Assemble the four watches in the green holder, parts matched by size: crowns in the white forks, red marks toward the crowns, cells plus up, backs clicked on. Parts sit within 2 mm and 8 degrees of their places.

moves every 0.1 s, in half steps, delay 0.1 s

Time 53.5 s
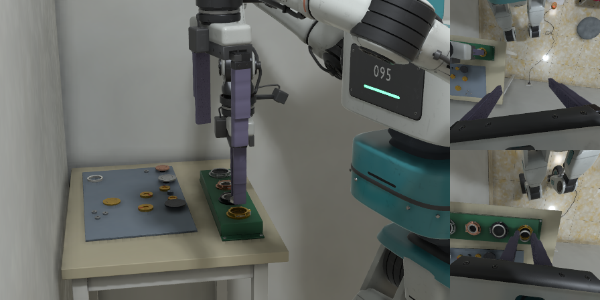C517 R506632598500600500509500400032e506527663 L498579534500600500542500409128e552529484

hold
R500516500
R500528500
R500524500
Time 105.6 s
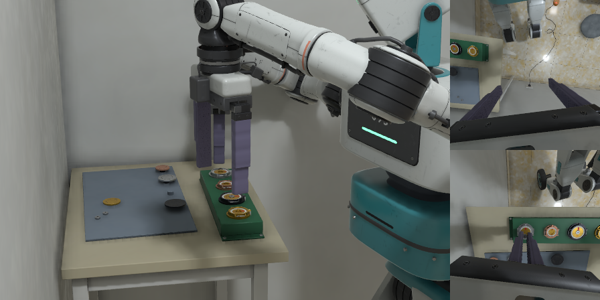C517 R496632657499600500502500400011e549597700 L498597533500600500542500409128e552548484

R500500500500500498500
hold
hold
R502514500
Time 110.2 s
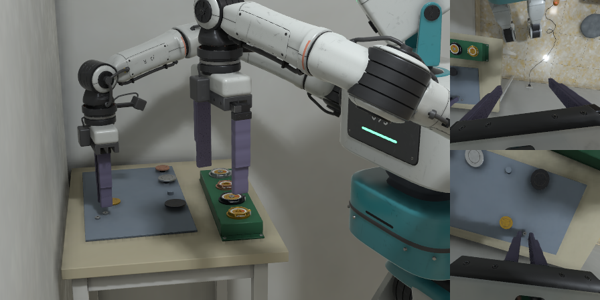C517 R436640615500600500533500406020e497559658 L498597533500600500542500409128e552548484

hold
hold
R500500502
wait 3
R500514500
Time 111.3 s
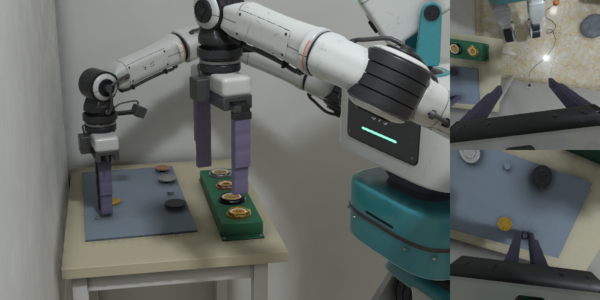C517 R436645615500600500533500406020e496560658 L498597533500600500542500409128e552548484

R500504500
hold
R500502500500498500489
hold
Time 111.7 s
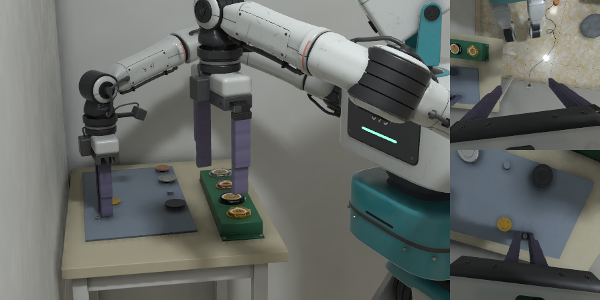C517 R436645615499600500533500406020e496560658 L498597533500600500542500409128e552548484

R500500500
hold
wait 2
R500484500
R504468498
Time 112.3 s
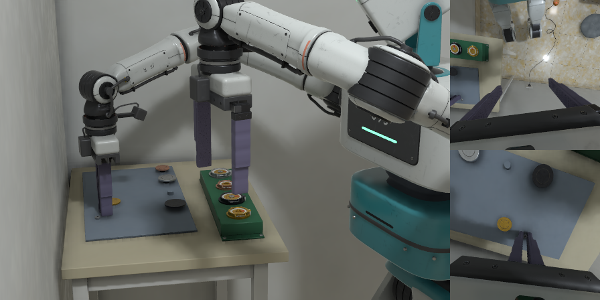C517 R436646615500600500534500406011e496560658 L498597533500600500542500409128e552548484

R522460493
R545460489
R569462485500502498500
R590466478e531486540
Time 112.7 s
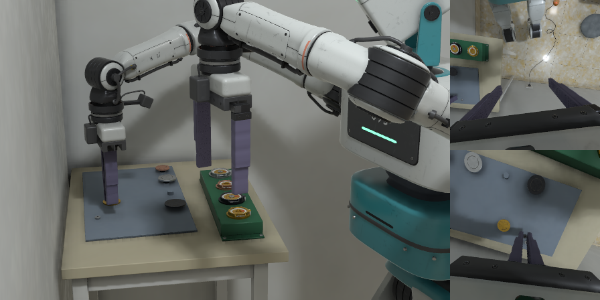C517 R441638614499600500534500406011e499556661 L498597533500600500542500409128e552548484

R602476473e531494542
R610486471
R614494472
R614498472
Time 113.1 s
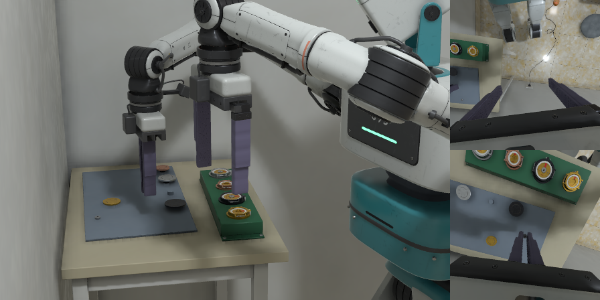C517 R463632608499600500533500406011e506554670 L498597534500600500542500409128e552548484

R614500472
R612502471
R604502473
R592500476e502488494
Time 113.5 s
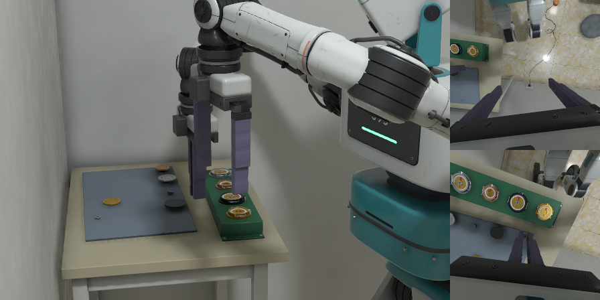C517 R488632602499600500533500406011e510552673 L498597533500600500542500409128e552548484

R573500481e499490492
R553500486
R529500492
hold
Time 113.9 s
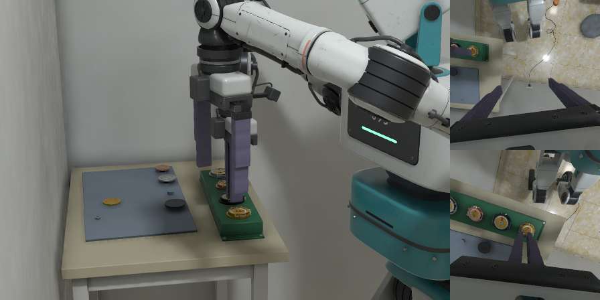C517 R505632598499600500533500406011e511549671 L498597534500600500542500409128e552547484

hold
hold
hold
hold
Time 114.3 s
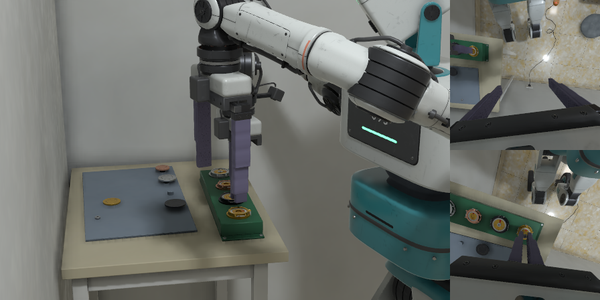C517 R506632598500600500533500406011e511549671 L498597533500600500542500409128e552547484

hold
R500500498
hold
R500500498
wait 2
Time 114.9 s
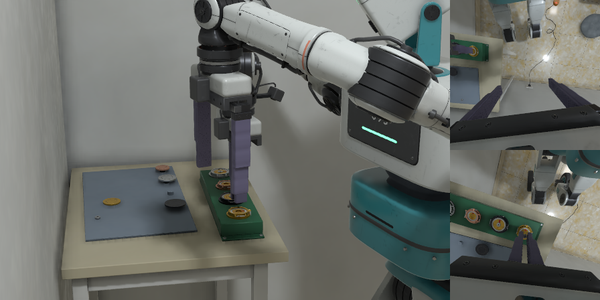C517 R506632598500600500533500406011e510548671 L498597533500600500542500409128e552547484

R500516500
R500528500
R500524500
R500516500
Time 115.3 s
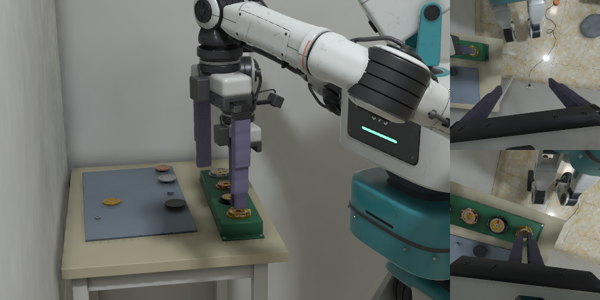C517 R506636598500600500533500406011e509549670 L498597533500600500542500409128e552547484

hold
R502504500500500500506
hold
R500502500
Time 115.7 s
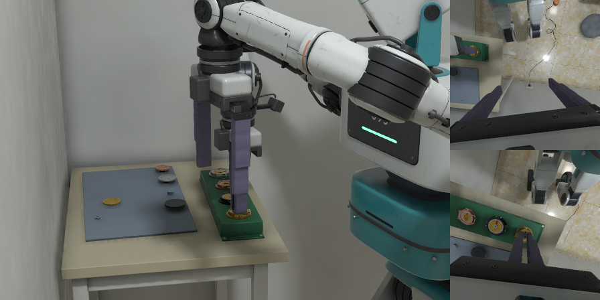C517 R506637597500600500533500406011e509549670 L498597533500600500542500409128e552547484

hold
hold
hold
R500498500
R500494500
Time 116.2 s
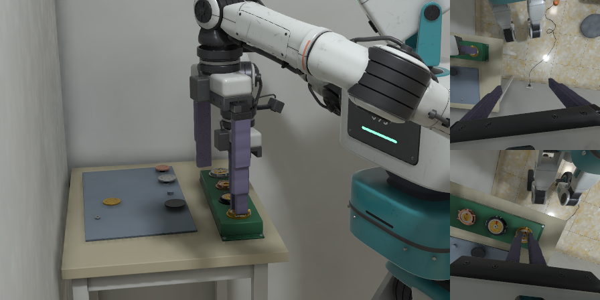C517 R506637598500600500533500406017e509549670 L498597533500600500542500409128e552547484

R500488502
R495492514
R492500524
R495510516
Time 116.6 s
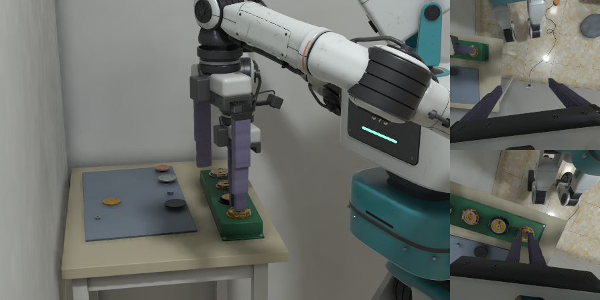C517 R505636599500600500533500406017e510550672 L498597533500600500542500409128e552547484

R498516506
hold
R500504500
hold
hold
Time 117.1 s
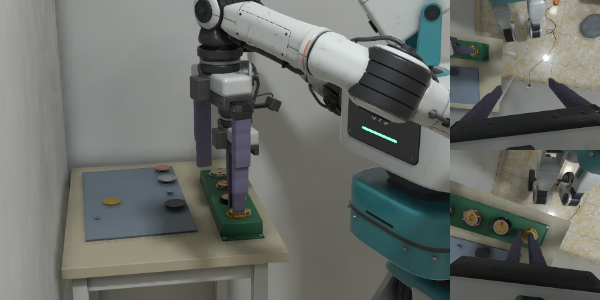C517 R505638601500600500533500406017e511552674 L498597534500600500542500409128e552547484

R500490500
R496480500
R478480503500502502500
R454488505500508500503
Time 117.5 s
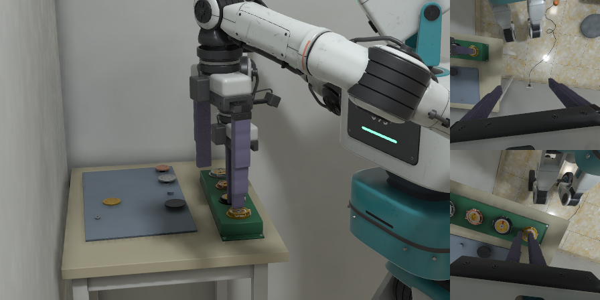C517 R504635601500600500533500405017e511551674 L498597533500600500542500409128e552548484

R427494509500512500500
R409496512500514500500e488510493
R395500513500518500500e483508487
R387504512500520502500e480502477
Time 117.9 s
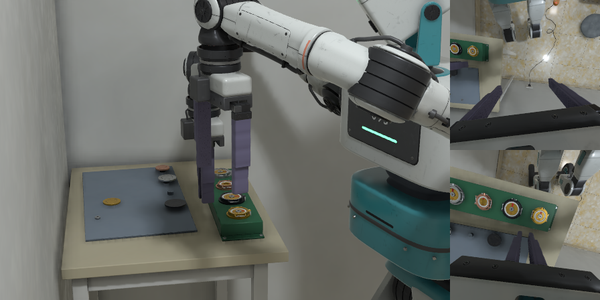C517 R487633603501600499523499403020e510553674 L498597534500600500542500409128e552547484

R385510512502520502500e474500468
R383512514502520502500
R383516514500520502500
R385518512500520502500
